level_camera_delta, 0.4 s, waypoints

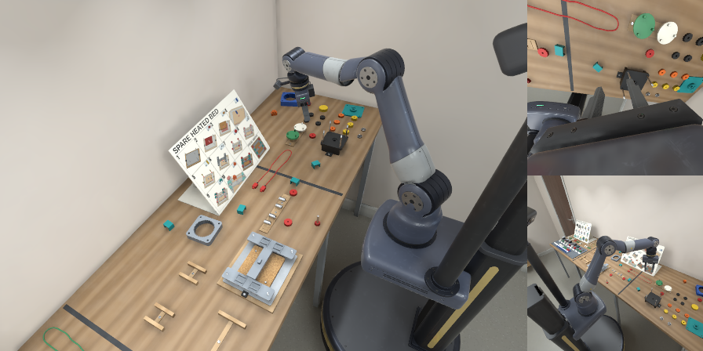R 122 719 1070, 20 98 0, -1 0 100, 43. Base. Camera 1753, -4 70 72, 100 6 0

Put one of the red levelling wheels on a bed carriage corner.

R542521623500527494500 B500500500
